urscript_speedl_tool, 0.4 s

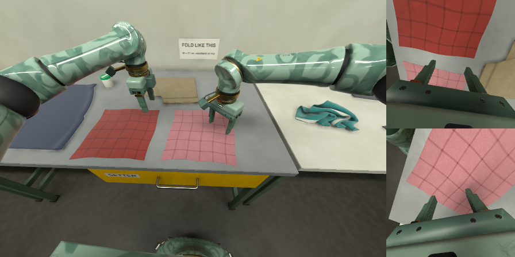R 101 359 333, -1 100 -1, -69 0 72, 70. L -178 319 417, 0 100 -2, 9 2 100, 70. Base. Head 6 49. Camera 1276, 0 75 66, 100 0 0

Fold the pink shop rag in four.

speedl(in_tool([-0.095, 0.042, 0.008, -0.02, -0.01, 0.60]), a=5) # right
rq_move(118) # right
speedl(in_tool([-0.065, 0.051, 0.043, 0.01, 0.01, 0.00]), a=5) # left
rq_move(118) # left
set_base([0.000, 0.000, 0.000])
set_head([0.00, 0.00])
